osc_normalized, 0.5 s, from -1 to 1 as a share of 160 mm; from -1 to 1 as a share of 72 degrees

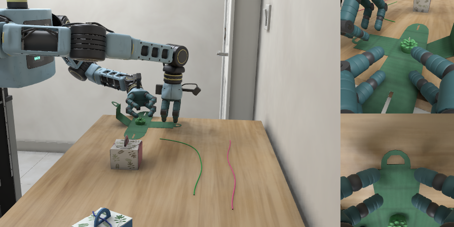R 538 12 861, -5 0 -100, 3 -100 0, 34, tips 19 -25 109, 19 25 110, -19 25 110, -19 -25 110. L 433 90 877, 35 -91 -21, -93 -36 0, 32, tips 19 24 131, 19 -24 131, -19 -24 131, -19 24 131. Base. Camera 679 -1194 1237, -11 96 -27, 99 12 1

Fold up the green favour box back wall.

[0.003, 0.004, -0.059, 0.000, 0.000, 0.000, 0.39, 0.000, 0.000, 0.000, 0.000, 0.000, 0.000, 0.000, 0.000, 0.000, 0.000, 0.000, 0.000, 0.000, 0.000, 0.000, 0.000, 0.000, 0.000, 0.43, 0.000, 0.000, 0.000, 0.000, 0.000, 0.000, 0.000, 0.000, 0.000, 0.000, -0.003, -0.008, 0.000, 0.000, 0.000]
